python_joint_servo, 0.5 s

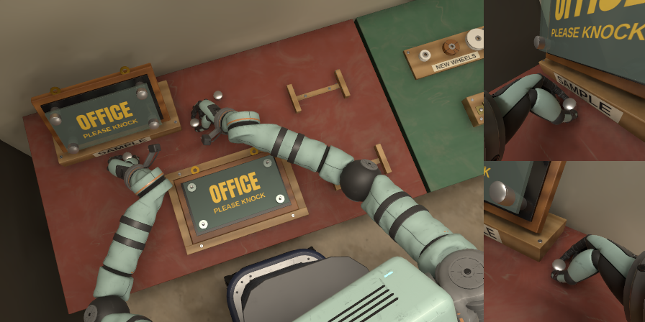R joints 65 4 -46 51 40 -51 79, 627 117 13, 0 50 -87, 100 -1 0, 13, tips 13 21 105, 13 56 106, 5 37 63. L joints 36 45 -35 96 36 -97 152, 590 315 12, 47 -17 -86, -34 -94 0, 13, tips 13 -21 104, 13 -57 105, 6 -36 63. Torso joints 219. Base. Camera 235 139 1163, 21 -9 -97, -32 -95 2
right.servo_j([1.127, 0.066, -0.805, 0.897, 0.701, -0.889, 1.382])
right.gripper.move(0.013)
right.move_thumb(0.013, 0.021, 0.105)
right.move_index(0.013, 0.056, 0.106)
right.move_middle(0.005, 0.037, 0.063)
left.servo_j([0.633, 0.778, -0.610, 1.669, 0.628, -1.700, 2.649])
left.gripper.move(0.013)
left.move_thumb(0.013, -0.021, 0.104)
left.move_index(0.013, -0.057, 0.105)
left.move_middle(0.006, -0.036, 0.063)
torso.move(0.219)
base.move(0.000, 0.000, 0.000)

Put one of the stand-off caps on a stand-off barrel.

right.gripper.move(0.000)
right.move_thumb(0.013, 0.030, 0.102)
right.move_index(0.014, 0.047, 0.104)
right.move_middle(0.005, 0.037, 0.058)
left.servo_j([0.634, 0.778, -0.608, 1.670, 0.631, -1.702, 2.647])
left.gripper.move(0.000)
left.move_thumb(0.013, -0.028, 0.103)
left.move_index(0.014, -0.050, 0.103)
left.move_middle(0.006, -0.036, 0.060)
